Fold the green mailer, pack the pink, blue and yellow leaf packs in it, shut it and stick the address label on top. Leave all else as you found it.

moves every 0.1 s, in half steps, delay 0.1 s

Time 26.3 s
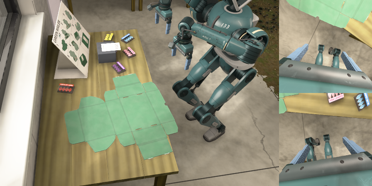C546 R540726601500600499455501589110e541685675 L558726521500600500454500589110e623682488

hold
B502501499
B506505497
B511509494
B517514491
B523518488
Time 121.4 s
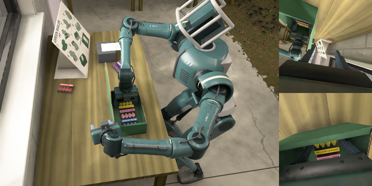C546 R488775490500600500598500519098e491701562 L466731425471553580406500466063e555711388

L547502517500514500503
L541502531502516500503
L533500541502516500500
L524500547500512498500
L516500552500508498500
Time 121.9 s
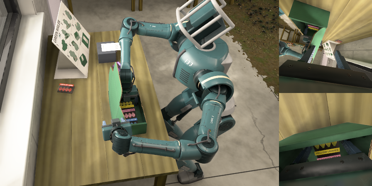C546 R488775490500600500598500519098e491701562 L478731430481553583403499478066e562712386

L508500556
L502500554502502500488e494492502
L496500548
L489500544500500500483
L483500537
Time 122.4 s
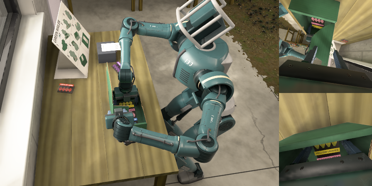C546 R488775490500600500598500519098e491701562 L481731444485553583402500482054e561711386

L479500529500500500481
L481502521
L484502515500500500480
R500508500 L488502510
R500496500 L490502506500498500491
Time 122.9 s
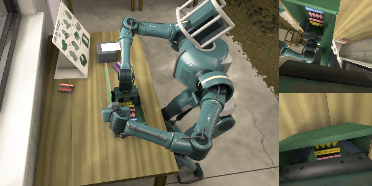C546 R488775490500600500598500519098e491701562 L477731451485553583402500482018e556711388

R500480500 L496500504500498500494
R500466500500500500500
R500476500
R500492500
hold
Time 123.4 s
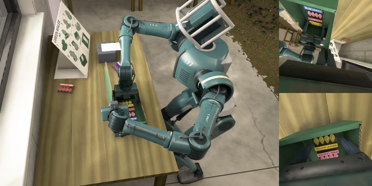C546 R488770490500600500598500519098e492699563 L476731452485553583402500482007e555711388

R500500500
R500496500
R500482500
R500460500500500500497e506476504
R500434500e510462504
R500416502500500500496e512458510
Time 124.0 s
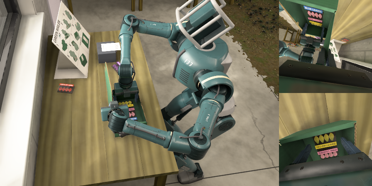C546 R488766490500600500598500519096e492696563 L476731452484553583402500482007e556711388

R496418512494502498500e511462528
R495432526488502498493e508474554
R490450548478504499500
R486468566470506497493
R483476579464506495500
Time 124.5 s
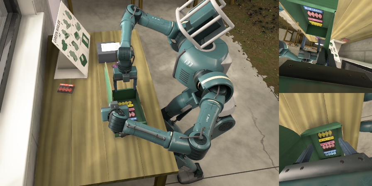C546 R487747495501600490599501517085e495688575 L476731452484553583402500482007e556711388

R483478579464506495494
R482478577466506495500
R482478575466506495494
R476478571464506497500
R466478559464506497500
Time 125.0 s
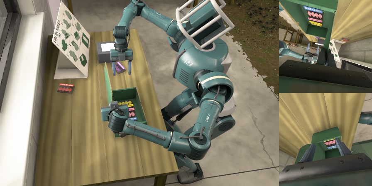C546 R483740516503591458599502511066e502698611 L476731452484553583402500482007e556711388

R447480536466506495500e532530549
R430482512468504495500
R414482491468504497500
R403484479468506497500
R399482473466506497500
